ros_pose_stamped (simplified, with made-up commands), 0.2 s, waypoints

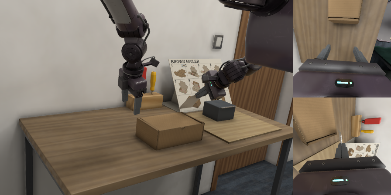R 495 -131 181, 76 -2 -64, 64 -1 77, 0. L 473 219 181, 25 -18 -95, -97 1 -25, 75. Base. Camera -344 747 487, 78 -57 -27, -56 -82 10
right_pose: {position: {x: 0.4949, y: -0.1312, z: 0.1813}, orientation: {x: 0.647, y: 0.635, z: 0.295, w: 0.302}}
right_gripper: {position: 0.0000}
left_pose: {position: {x: 0.4729, y: 0.2193, z: 0.1809}, orientation: {x: -0.688, y: 0.709, z: -0.152, w: 0.028}}
left_gripper: {position: 0.0750}
base: {forward: 0.0000, left: 0.0000, turn_left: 0.000}

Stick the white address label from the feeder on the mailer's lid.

right_pose: {position: {x: 0.4923, y: -0.0708, z: 0.1824}, orientation: {x: 0.644, y: 0.638, z: 0.296, w: 0.300}}
right_gripper: {position: 0.0003}
left_pose: {position: {x: 0.4727, y: 0.2195, z: 0.1813}, orientation: {x: -0.688, y: 0.709, z: -0.152, w: 0.028}}
base: {forward: -0.0001, left: 0.0000, turn_left: 0.000}
